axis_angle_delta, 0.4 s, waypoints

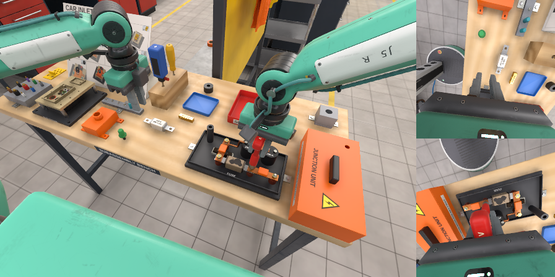R 459 6 132, 0 0 -100, 15 99 0, 21. L 483 354 169, 0 0 -100, 100 -6 0, 18. Base. Camera 128 27 546, 60 21 -77, 32 -95 0

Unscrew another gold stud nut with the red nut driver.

right position: -0.1 -0.2 0.1; rotation: -0.01 0.01 -1.00 55.0; gripper: 0.0
left position: 0.0 0.0 0.0
base: 0.0 0.0 0.0
